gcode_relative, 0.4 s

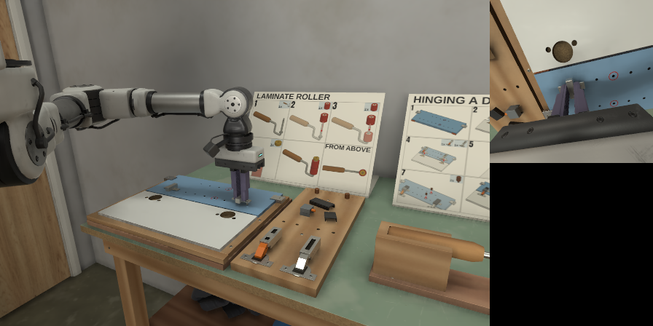R 672 -108 38, 0 0 -100, -1 100 0, 11. Base. Camera 65 -495 344, 81 50 -30, 51 -86 -4

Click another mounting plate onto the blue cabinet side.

G91 G1 X0.0 Y0.0 Z-10.0 A0.0 B0.0 C0.0 S0.0
